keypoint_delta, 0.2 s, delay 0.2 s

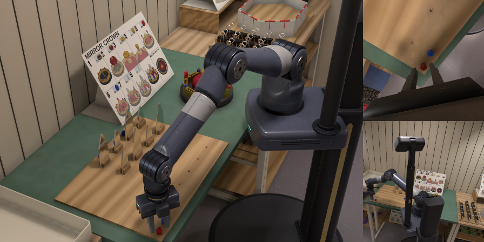R -69 1078 988, 1 100 1, 91 -1 42, 34. Base. Camera 1119, 0 59 81, 100 1 0

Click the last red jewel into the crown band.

R501515500499499500499499500 B500500500
